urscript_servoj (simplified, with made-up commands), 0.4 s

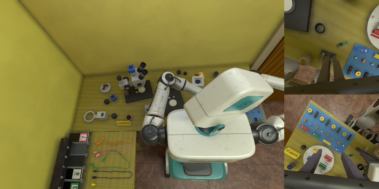R joints 111 69 -115 131 -88 81 -146, 339 -280 187, 0 0 -100, -43 90 0, 68. L joints 90 -12 -113 96 -93 67 -40, 278 -110 69, 1 0 -100, 51 -86 0, 10. Torso joints 379. Base. Camera -135 156 1240, 45 15 -88, 2 -99 -16
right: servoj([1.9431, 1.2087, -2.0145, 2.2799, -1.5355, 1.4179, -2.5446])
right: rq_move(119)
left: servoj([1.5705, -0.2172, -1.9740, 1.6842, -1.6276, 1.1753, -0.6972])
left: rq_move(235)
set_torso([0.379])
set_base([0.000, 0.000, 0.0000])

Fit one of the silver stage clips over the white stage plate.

right: servoj([1.9431, 1.2079, -2.0144, 2.2795, -1.5353, 1.4179, -2.5443])
left: servoj([1.6763, 0.0127, -1.9535, 1.8369, -1.6114, 1.1947, -0.7256])
left: rq_move(255)
set_base([0.000, 0.000, 0.0003])
